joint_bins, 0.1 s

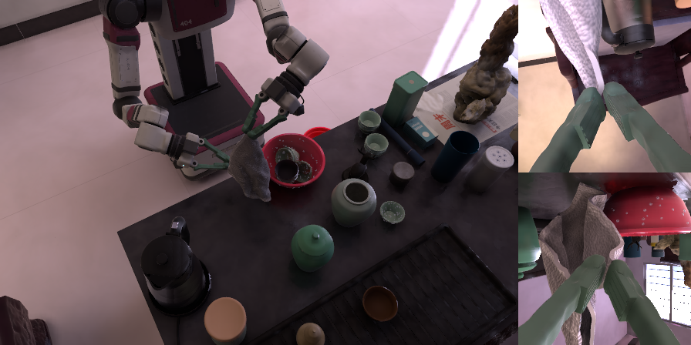R joints 16 19 115 62 -69 -13, 527 -144 110, 57 74 -36, -69 67 27, 2. L joints 74 -1 67 57 -86 -29, 606 -104 306, 19 -86 -48, 97 24 -4, 2. Torso joints 370. Camera 1111 -378 1021, -47 28 -84, 50 86 0

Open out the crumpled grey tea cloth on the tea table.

128 128 130 125 128 127 1 126 127 132 122 128 144 0 128
